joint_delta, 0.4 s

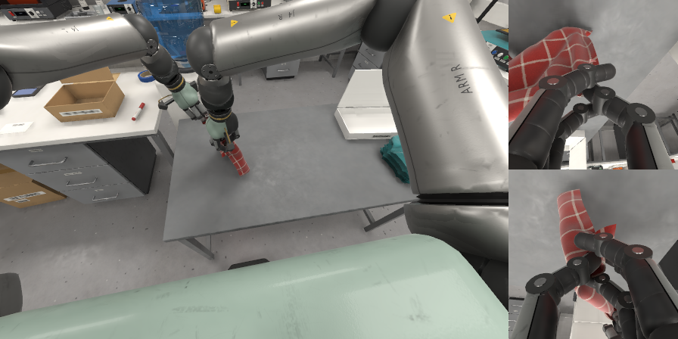R joints 115 9 -109 97 -71 12 74, 540 13 999, 19 2 -98, -25 97 -3, 0, tips 0 -1 141, 23 -8 141, 0 14 149, -23 -11 141. L joints 109 19 -117 67 -56 26 -23, 711 93 1000, 19 -28 -94, 97 20 13, 0, tips 0 -3 141, 23 12 140, 0 -15 148, -23 7 141. Torso joints 712. Base. Head -10 55. Camera 128 -12 1428, 56 -10 -82, -17 -98 0

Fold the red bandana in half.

R564559506571498524399500t500514491i500499500m500479491r500498499 L546511536549425498599500t500484489i500501500m500521492r500501500 B500500500
